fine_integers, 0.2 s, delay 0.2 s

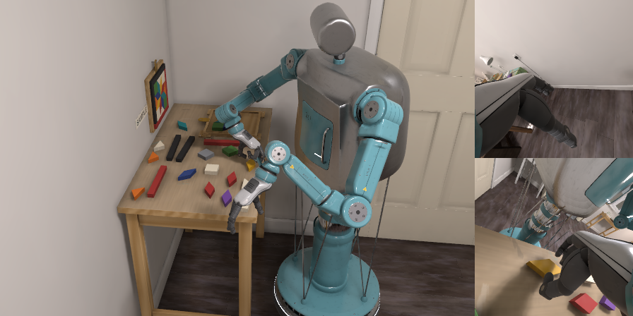R 278 -224 26, 0 -1 -100, -56 83 -1, 26, tips 16 18 107, 16 75 108, 6 44 74. L 507 242 149, 0 0 -100, -95 -31 0, 96, tips 15 12 123, 21 -106 124, 4 -106 125. Base. Camera 966 1262 1052, -33 -78 -53, -92 39 0
27809,-22354,2629,9193,-30026,125,2611,1645,1829,10679,1628,7491,10803,628,4388,7376,50735,24169,14858,25375,-18513,-23,9600,1518,1196,12311,2121,-10564,12425,410,-10617,12530,0,0,0

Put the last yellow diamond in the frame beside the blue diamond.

27787,-22473,1843,9205,-30076,11,2413,1645,2029,10629,1628,7291,10753,629,4389,7386,50730,24171,14850,25374,-18512,-24,9600,1516,1195,12311,2121,-10563,12425,410,-10616,12530,-1,0,0
